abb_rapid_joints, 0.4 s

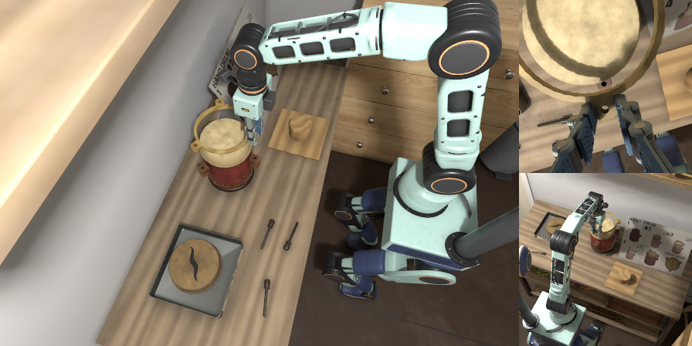R joints -3 17 -3 92 1 70 4, 511 9 263, 0 0 -100, -7 -100 0, 25. Torso joints 281. Base. Camera 344 481 950, 15 -46 -88, -96 -28 -2
MoveAbsJ [-3.3,17.4,-2.7,92.4,0.8,70.1,4.5], vmax, fine, tool0;
g_MoveTo 24.7;
Set_torso [280.8];
Set_base [0.0,0.0,0.0];

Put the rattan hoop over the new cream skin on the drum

MoveAbsJ [-3.0,18.0,-2.2,94.0,0.9,67.8,2.4], vmax, fine, tool0;
g_MoveTo 0.2;
Set_base [0.0,-0.1,0.0];
